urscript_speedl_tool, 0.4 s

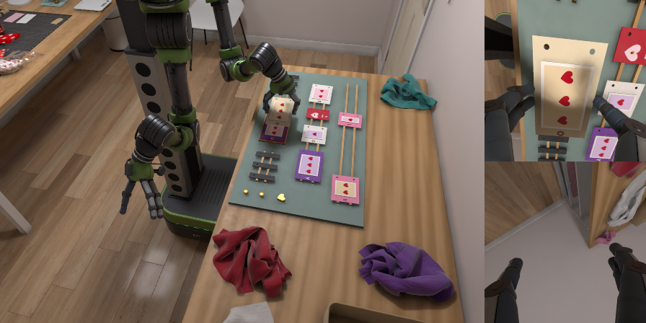R -322 825 565, -3 65 -76, 83 -41 -39, 126, tips 0 -75 146, 12 74 147, -12 74 147. L 116 889 1065, 0 100 1, 97 0 -23, 85, tips 0 50 145, 12 -52 146, -12 -52 147. Base. Camera 985, -3 74 67, 100 4 0

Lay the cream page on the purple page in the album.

speedl(in_tool([0.000, 0.000, 0.000, 0.00, 0.00, 0.00]), a=5) # right
rq_move(0) # right
set_thumb([0.000, 0.000, 0.000]) # right
set_index([0.000, 0.000, 0.000]) # right
set_middle([0.000, 0.000, 0.000]) # right
speedl(in_tool([-0.009, -0.011, 0.032, 0.00, 0.00, 0.00]), a=5) # left
rq_move(112) # left
set_thumb([0.000, 0.000, 0.000]) # left
set_index([0.000, 0.000, 0.000]) # left
set_middle([0.000, 0.000, 0.000]) # left
set_base([0.000, 0.000, 0.000])
